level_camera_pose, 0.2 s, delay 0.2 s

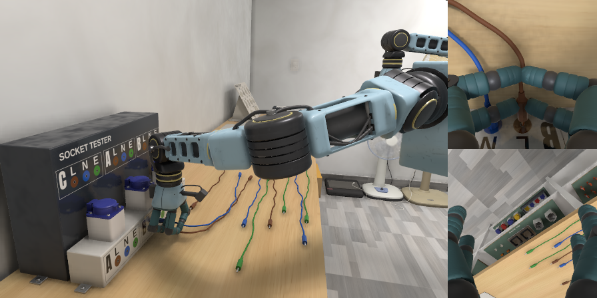R 559 147 1110, 0 100 0, -81 0 -59, 112, tips 19 -66 131, 19 66 131, -19 66 131, -19 -66 131. L -125 401 700, -1 100 0, -27 0 -96, 0, tips 19 5 109, 19 -7 109, -19 -11 108, -19 10 108. Base. Camera 416, 0 26 97, 100 0 0
R640537527500600500419500441112t500500500i500500500m500500500r500500500 L469600425499600500473500404000t500500500i500500500m500500500r500500500 B500500500

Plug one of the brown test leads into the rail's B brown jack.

L467600426499600500473500404000t500492493i500514488m500513491r500487491
